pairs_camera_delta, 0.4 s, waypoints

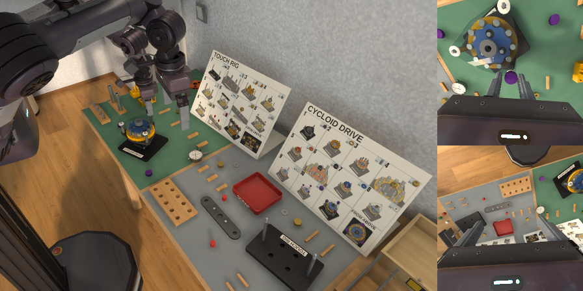R -109 -86 780, 0 73 68, -45 -61 65, 110. L -274 -142 1220, 0 73 68, -34 -64 69, 31. Base. Camera 869, 0 -73 -68

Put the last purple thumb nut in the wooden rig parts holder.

R: position x=+0 y=+0 z=+0 | L: position x=-1 y=+0 z=+0 rotation rx=+0.0 ry=+13.4 rz=+12.5 | base forward=+0 left=+0 turn_left=+0.0
